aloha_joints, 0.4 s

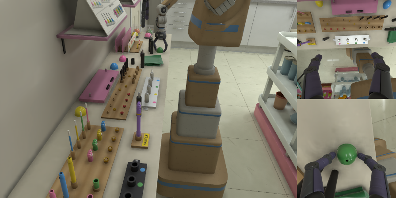R joints 74 64 -120 86 -46 -4 -48, 300 -492 18, 0 0 -100, -94 35 0, 57, tips 0 -37 146, 0 37 147. L joints 135 29 -107 110 -83 38 -103, 342 224 409, 0 0 -100, 0 -100 0, 126, tips 0 75 146, 0 -74 147. Torso joints 625. Base. Camera 211 1357 677, 8 -85 -52, -99 -11 3
[2.361, 0.513, -1.867, 1.926, -1.447, 0.670, -1.790, 1.00, 0.000, 0.075, 0.146, 0.000, -0.074, 0.147, 1.299, 1.122, -2.087, 1.501, -0.798, -0.068, -0.834, 0.45, 0.000, -0.037, 0.146, 0.000, 0.037, 0.147, 0.625, 0.000, 0.000, 0.000]

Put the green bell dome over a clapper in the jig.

[2.361, 0.513, -1.867, 1.925, -1.447, 0.670, -1.790, 1.00, 0.000, 0.075, 0.146, 0.000, -0.074, 0.147, 1.297, 1.123, -2.087, 1.503, -0.796, -0.071, -0.834, 0.26, 0.000, -0.021, 0.143, 0.000, 0.017, 0.143, 0.625, 0.000, 0.000, 0.000]
